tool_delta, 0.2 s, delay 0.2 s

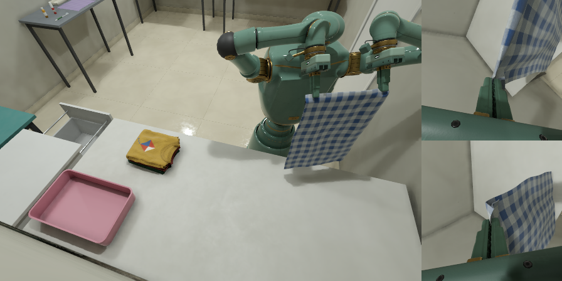R 347 500 598, 4 71 -70, -6 70 71, 2. L 585 495 615, 5 71 -70, -6 70 71, 2. Base. Camera 964, -3 78 63, 100 3 0

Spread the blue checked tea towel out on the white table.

R503501499500500500498 L503501498501500500498 B458467391
